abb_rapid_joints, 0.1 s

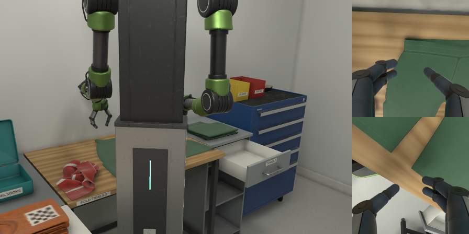R joints -27 -13 95 14 -109 33, 311 -95 885, 17 -5 -98, 98 -8 18, 43, tips 0 -30 145, 12 30 146, -12 30 146. L joints 26 10 76 40 -80 96, 517 356 921, -1 0 -100, 61 -79 0, 50, tips 0 34 146, 12 -33 146, -12 -33 146. Torso joints 830. Base. Camera -1214 -110 1497, 96 2 -28, 3 -100 3
T_ROB_R: MoveAbsJ [-26.5,-12.5,95.4,14.4,-109.0,33.3], vmax, fine, tool0;
T_ROB_R: g_MoveTo 42.6;
T_ROB_R: Set_thumb [0.0,-29.5,145.0];
T_ROB_R: Set_index [11.5,30.2,146.1];
T_ROB_R: Set_middle [-11.5,30.2,146.1];
T_ROB_L: MoveAbsJ [25.9,9.5,76.2,39.7,-79.5,96.3], vmax, fine, tool0;
T_ROB_L: g_MoveTo 49.6;
T_ROB_L: Set_thumb [0.0,34.0,145.6];
T_ROB_L: Set_index [11.5,-32.7,146.2];
T_ROB_L: Set_middle [-11.5,-32.7,146.2];
Set_torso [829.8];
Set_base [0.0,0.0,0.0];

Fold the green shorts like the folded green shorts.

T_ROB_R: MoveAbsJ [-33.1,-13.3,96.4,23.9,-103.6,49.6], vmax, fine, tool0;
T_ROB_R: g_MoveTo 50.1;
T_ROB_R: Set_thumb [0.0,-34.6,145.0];
T_ROB_R: Set_index [11.5,32.7,146.2];
T_ROB_R: Set_middle [-11.5,32.7,146.2];
T_ROB_L: MoveAbsJ [26.0,11.2,73.6,40.2,-78.1,96.2], vmax, fine, tool0;
T_ROB_L: g_MoveTo 50.0;
T_ROB_L: Set_thumb [0.0,34.3,145.6];
T_ROB_L: Set_index [11.5,-32.7,146.5];
T_ROB_L: Set_middle [-11.5,-32.7,146.5];
